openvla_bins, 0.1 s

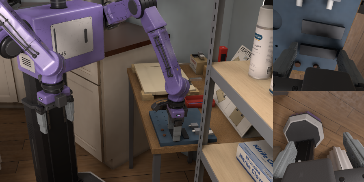R -262 105 1071, -1 90 44, -67 32 -66, 94. L 153 168 1327, -1 90 44, 14 44 -89, 80. Base. Camera 1548, 1 -90 -44

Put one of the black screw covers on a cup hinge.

128 128 128 128 128 128 255 128 128 128 128 128 128 218 128 128 128
